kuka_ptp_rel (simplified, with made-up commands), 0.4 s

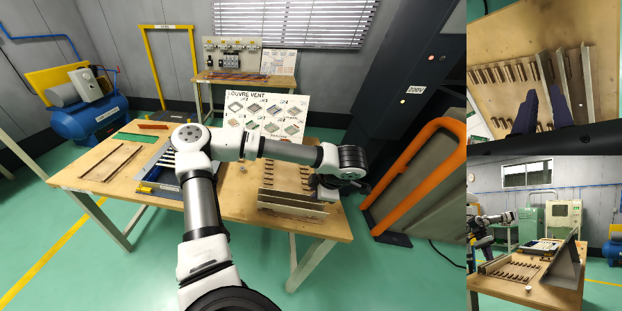R joints -21 104 87 122 98 86 -1, 624 -280 89, 36 -7 -93, -91 19 -37, 19. Torso joints 548. Base. Head 0 39. Camera 256 0 551, 78 0 -63, 0 -100 0

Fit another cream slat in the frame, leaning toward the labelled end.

PTP_REL {A1 0.18, A2 -1.06, A3 1.48, A4 -0.89, A5 0.84, A6 -0.87, A7 0.64}
